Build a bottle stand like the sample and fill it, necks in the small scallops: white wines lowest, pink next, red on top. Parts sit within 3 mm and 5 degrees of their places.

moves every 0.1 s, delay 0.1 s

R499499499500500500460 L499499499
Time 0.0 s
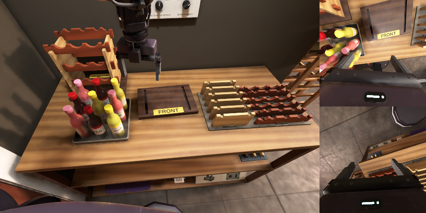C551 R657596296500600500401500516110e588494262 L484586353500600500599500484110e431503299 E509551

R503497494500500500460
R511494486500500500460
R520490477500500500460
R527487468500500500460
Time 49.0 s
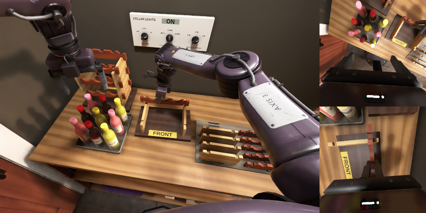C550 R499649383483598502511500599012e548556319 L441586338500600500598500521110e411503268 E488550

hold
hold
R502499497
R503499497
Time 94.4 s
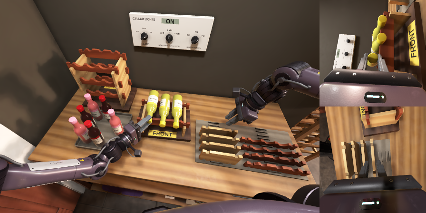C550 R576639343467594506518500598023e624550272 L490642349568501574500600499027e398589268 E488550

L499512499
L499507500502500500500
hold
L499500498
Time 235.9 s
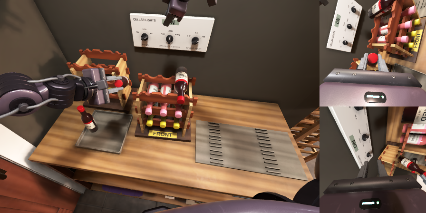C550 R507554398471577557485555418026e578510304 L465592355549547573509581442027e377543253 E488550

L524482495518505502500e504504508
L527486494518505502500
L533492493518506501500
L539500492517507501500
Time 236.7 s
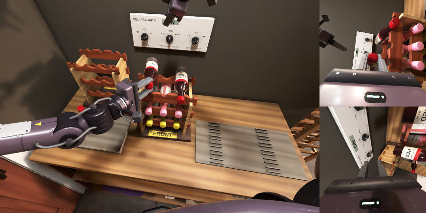C550 R507554398471577557485555418026e578510304 L496589350562509578499599488027e384554266 E488550

L529518492510506499500
L515515494506503499500
L505508496
hold
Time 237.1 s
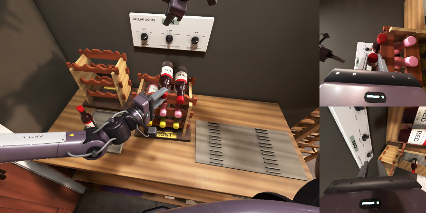C550 R507554398471577557485555418026e578510303 L507598347568500573500600500027e393565275 E488550

hold
hold
L500498500502500500500
hold
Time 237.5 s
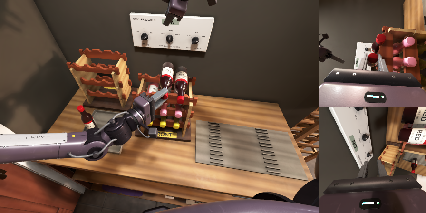C550 R507553398471577557485555418026e578510303 L507598347568500573500600500027e394566275 E488550

hold
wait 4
L499498499
hold
hold
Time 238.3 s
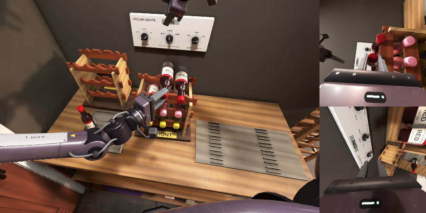C550 R507554398471577557485555418026e578510303 L507598347568500573500600500027e394566275 E488550

hold
L499505499503500499500
L499511500
L500512499
L500507499
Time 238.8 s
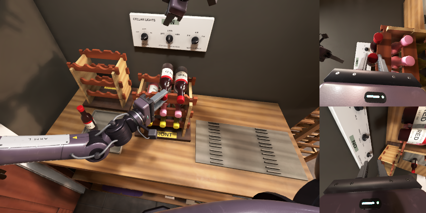C550 R507553398471577557485555418026e578510303 L506601348568499573501600501027e395568275 E488550

L500503498
L499500498502499500500
hold
L500499499501500500500
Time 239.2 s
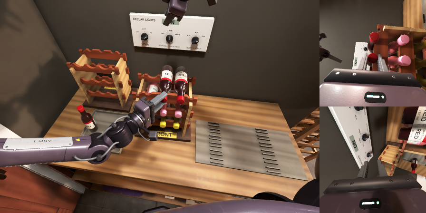C550 R507554398471577557485555418026e578510303 L506603348568498574500600502027e396570275 E488550

hold
hold
L499499499500500500520
hold
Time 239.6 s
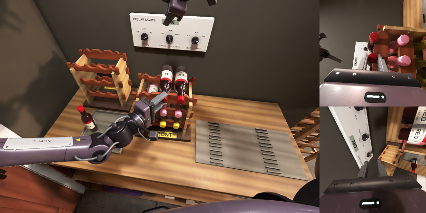C550 R507553398471577557485555418026e578510304 L506603348568499574500600502027e396570275 E488550

hold
hold
hold
hold
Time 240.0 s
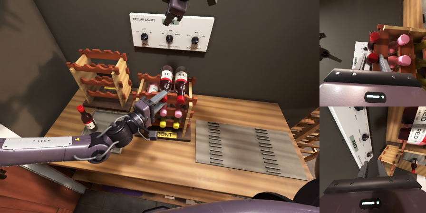C550 R507554398471577557485555418026e578510304 L506603348568499574500600501046e395569275 E488550

L499500497
L492499489
L484498482e487494489
L479499483498500500500
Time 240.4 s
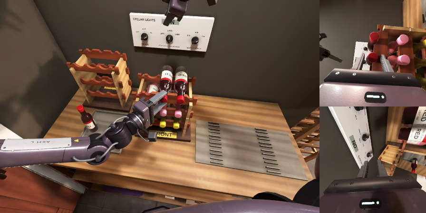C550 R507554398471577557485555418026e578510303 L505603346568499574500600501047e394569274 E488550

L477501488495499499500
L472504496490497498500
L467507502485497498500
L464509506483496498500e481479479
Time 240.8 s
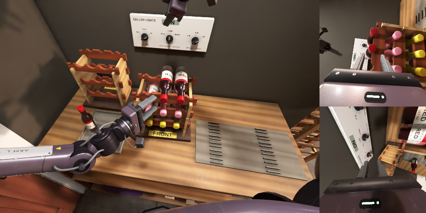C550 R507554398471577557485555418026e578510304 L494604342566504575502600493047e386566267 E488550

L464509507483496498500e485480481
L465509507483496498500e487483481
L465509507482496498500e489484482
L466510507482496498500e491486484
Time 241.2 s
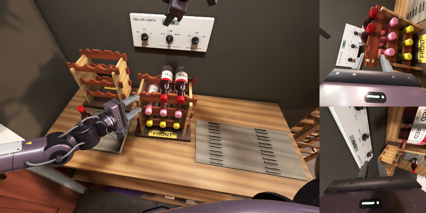C550 R507554398471577557485555418026e578510304 L479608345562522575506595468047e379557257 E488550

L466509507482496498500e494487488
L466509507482496498500e495488490
Re496500502 L466509507483496498500e497490493
L466510506483496498500e499492496
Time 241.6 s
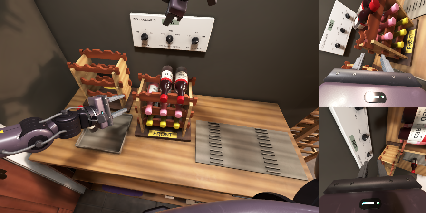C550 R507553398471577557485555418026e578510304 L465612348559538572511584447047e375551250 E488550

L466509506482496498500e500492499
L467508506482496498500e501493502
L467508506483496498500e503494506
L467509507483495498500e505493511
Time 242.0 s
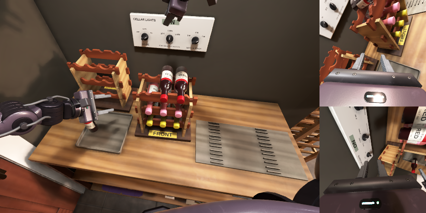C550 R507553398471577557485555418026e578510304 L448617352556556561519564425047e374548247 E488550

L467509506482495498500
L467508506482496498500
L467508506483497498500
L467508506483496499500
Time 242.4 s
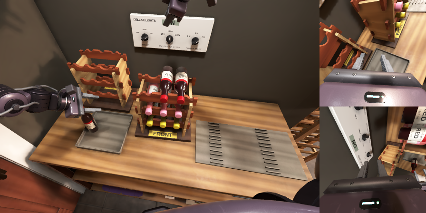C550 R507554398471577557485555418026e578510304 L433622355555569548526540412047e376546251 E488550

L467508505482496499500
L468508504482496498500
L469507504484496498500
L475505503487497499500
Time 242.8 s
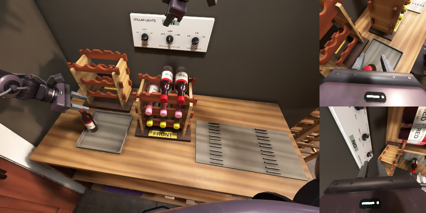C550 R507554398471577557485555418026e578510304 L418626357555578531533515407047e381544261 E488550

L483503502491498499500
L492501501495499500500
hold
hold
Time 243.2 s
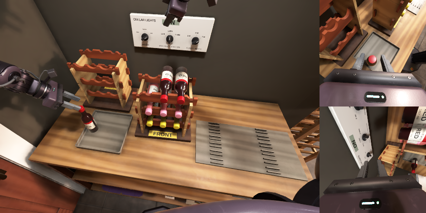C550 R507554398471577557485555418026e579510303 L409627359555581521536500407047e387544268 E488550

hold
hold
hold
hold
hold
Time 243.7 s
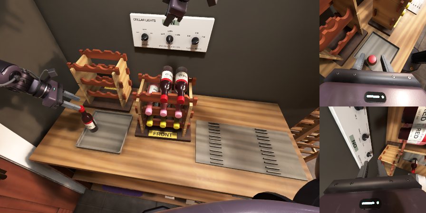C550 R507554398471577557485555418026e578510303 L409627359555581521536500407047e387544269 E488550

L502499498
L503499498
hold
hold
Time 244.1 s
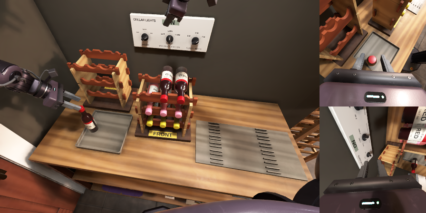C550 R507554398471577557485555418026e578510303 L410627359555581521536500407047e387544269 E488550

hold
L501511499
L501521499
L501524498
L500520499
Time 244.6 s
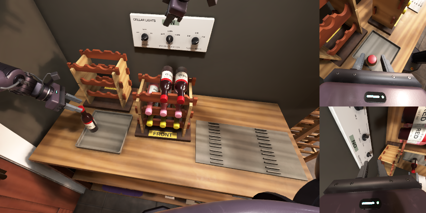C550 R507554398471577557485555418026e578510303 L410632359555581521536500407047e388547270 E488550

L500511499
hold
hold
L501499498500499500460
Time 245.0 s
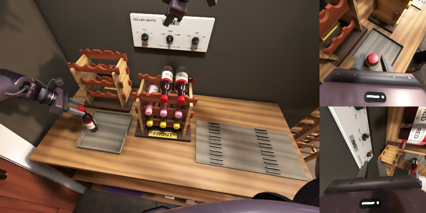C550 R507554398471577557485555418026e579510303 L410638359555581521536500407047e389550271 E488550

L501499498500499500460
L501500498500500500460
hold
L501499499500500500460
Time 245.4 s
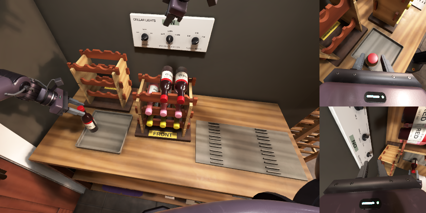C550 R507554398471577557485555418026e578510303 L410638359555581522537500407044e388550271 E488550

L501499499500500500471
hold
hold
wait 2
L502489498
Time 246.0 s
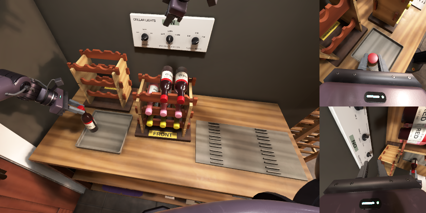C550 R507554398471577557485555418026e578510303 L410638359555581521536500407027e388550271 E488550

L504479498502500501500
L511472497507502502500e490483487
L518472494511503503500
L524473492514504504500
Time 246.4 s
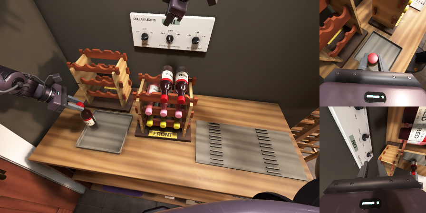C550 R507554397471577557485555418026e579510303 L413630358553581526535507406027e386545266 E488550

L527475493515505505500
L529476493516505505500
L529478494516505504500
L529478494517505503500
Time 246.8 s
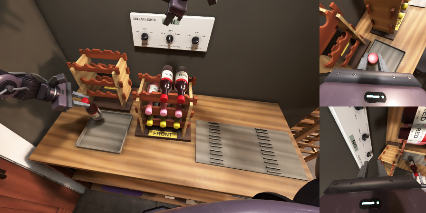C550 R507553398471577557485555418026e578510303 L424620356549577541527532409027e379541255 E488550

L528478493517505504500
L528479492517505504500
L529479492517505503500e497499491
L529479493517505503500
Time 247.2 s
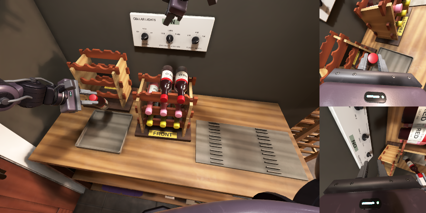C550 R507553398471577557485555418026e578510303 L435612354548569555519553417027e375542247 E488550

L529478494517505503500
L529480494517505503500
L529479494518505502500
L528479494518505502500
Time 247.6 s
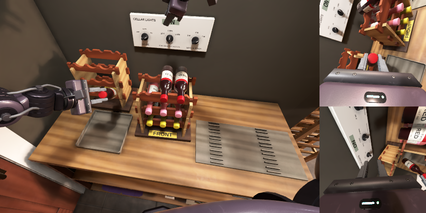C550 R507554398471577557485555418026e578510303 L449603351550553568509575435027e373543243 E488550

L527480495518505502500
L527480497518505502500
L527482499518504501500
L528483500518504501500e506503518
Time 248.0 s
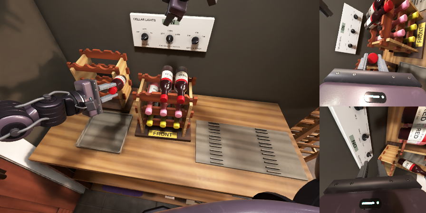C550 R507554398471577557485555418026e578510304 L461594350554535577503590457027e373545244 E488550

L530486500518505500500
L535491500518506500500
L539498498517507500500
L542505497516508499500
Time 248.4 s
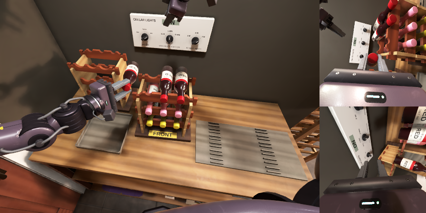C550 R507554398471577557485555418026e578510304 L475591351560515579500598482027e376549252 E488550

L542512497514507499500e524524538
L531516497510505499500
L518513497506503500500
L506507497503501500500
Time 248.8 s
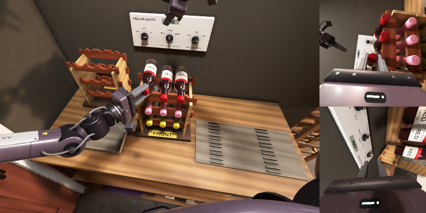C550 R507553398471577557485555418026e578510303 L490596350568501574500600498027e384558266 E488550

hold
hold
hold
hold
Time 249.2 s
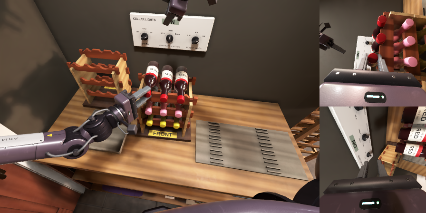C550 R507553398471577557485555418026e578510303 L491598350568501574500600499027e386560268 E488550

hold
L500505500503500500500
L500511500
L500512499
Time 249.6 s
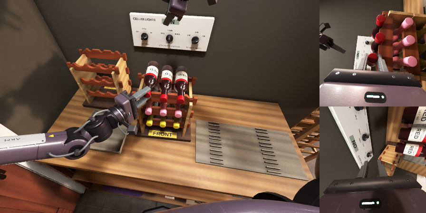C550 R507553398471577557485555418026e578510303 L491600350568500574500600500027e386560268 E488550

L500507498502500500500
L500503498
L500500498502500499500
hold
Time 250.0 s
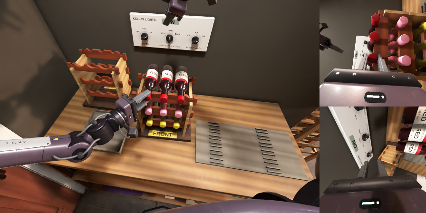C550 R507553398471577557485555418026e578510303 L491603350568499574500600501027e387563268 E488550

hold
L500499499500500501520
hold
L500499499501500500500
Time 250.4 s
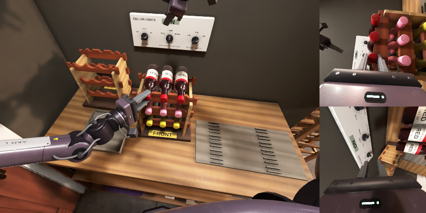C550 R507553398471577557485555418026e578510303 L491603350568500574500600501027e387563268 E488550

hold
hold
hold
L499500497
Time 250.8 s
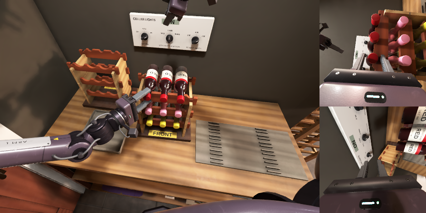C550 R507553398471577557485555418026e578510303 L491603350568499574500600501047e387564269 E488550

L491499488
L482498478
L472496469e477497466
L467495463e474501453
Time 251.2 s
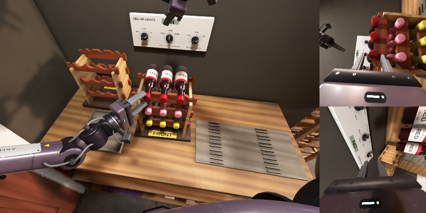C550 R507553398471577557485555418026e578510303 L487603345568499574500600501047e384563264 E488550

L471496467e479502455
L480497476
L490498488
hold
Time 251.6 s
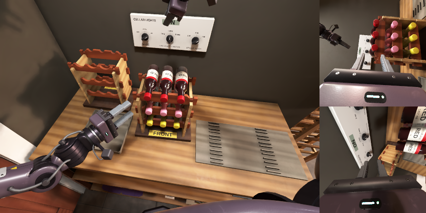C550 R507553398471577557485555418026e578510304 L474601332568499574500600502047e375563246 E488550

hold
hold
hold
hold
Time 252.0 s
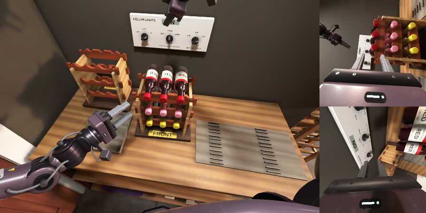C550 R507554398471577557485555418026e578510304 L474602332568499574500600501047e374562244 E488550

hold
hold
L500500500
hold
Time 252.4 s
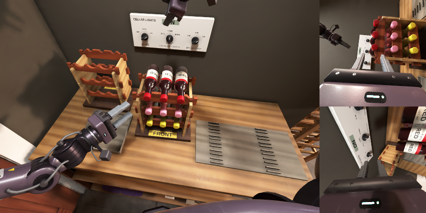C550 R507554398471577557485555418026e578510304 L474602332568499574500600502047e374562244 E488550

L500500499
hold
hold
hold
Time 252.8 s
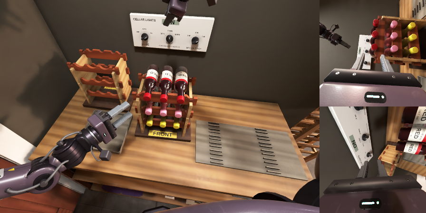C550 R507554398471577557485555418026e578510304 L474602332568499574500600502047e374562244 E488550

hold
hold
hold
hold
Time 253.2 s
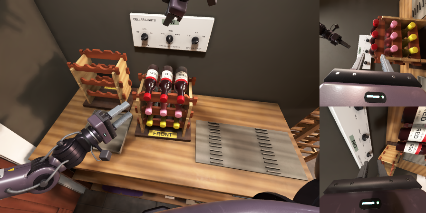C550 R507554398471577557485555418026e578510304 L474602332568499574500600502047e374563244 E488550

done
